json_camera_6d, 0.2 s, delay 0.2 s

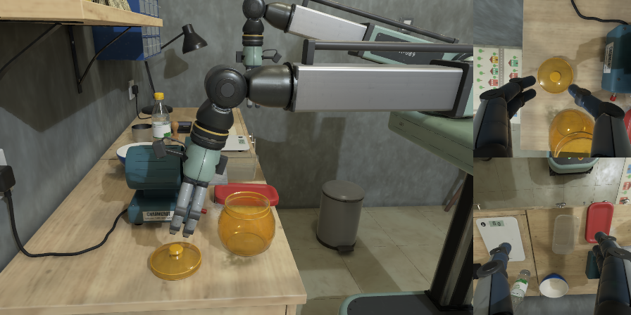R 42 -179 952, -2 93 37, 7 37 -93, 126, tips 0 -75 146, 12 74 147, -12 74 147. L -96 108 571, -32 90 31, -8 -35 93, 50, tips 0 34 145, 12 -33 146, -12 -33 146. Camera 418, 2 -93 -37
{"right": {"position": [0.042, -0.179, 0.952], "rotation": [0.997, -0.011, 0.075, 0.073, 0.368, -0.927], "gripper": 0.126, "thumb": [0.000, -0.075, 0.146], "index": [0.012, 0.074, 0.147], "middle": [-0.012, 0.074, 0.147]}, "left": {"position": [-0.096, 0.108, 0.571], "rotation": [-0.944, -0.275, -0.182, -0.078, -0.351, 0.933], "gripper": 0.050, "thumb": [0.000, 0.034, 0.145], "index": [0.012, -0.033, 0.146], "middle": [-0.012, -0.033, 0.146]}}

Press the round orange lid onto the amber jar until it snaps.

{"right": {"position": [0.043, -0.179, 0.952], "rotation": [0.997, -0.011, 0.075, 0.073, 0.368, -0.927], "gripper": 0.126, "thumb": [0.000, -0.075, 0.146], "index": [0.012, 0.074, 0.147], "middle": [-0.012, 0.074, 0.147]}, "left": {"position": [-0.113, 0.117, 0.581], "rotation": [-0.935, -0.298, -0.190, -0.078, -0.351, 0.933], "gripper": 0.063, "thumb": [0.000, 0.041, 0.146], "index": [0.012, -0.040, 0.147], "middle": [-0.012, -0.040, 0.147]}}
